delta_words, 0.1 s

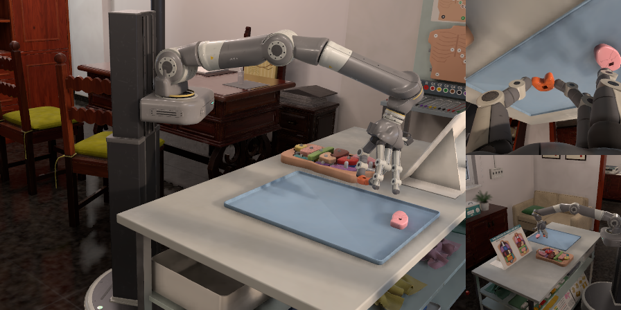R 427 539 1498, -32 94 -11, 30 -1 -95, 43, tips 0 -35 175, 30 108 170, 0 31 177, -30 94 177. Base. Camera 1450, 1 31 95, 100 -4 0

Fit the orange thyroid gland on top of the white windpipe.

R right 15 down 1 away 58 tipaway 1 cw 20 close 15t500513496i500501499m500480494r500500500 B500500500
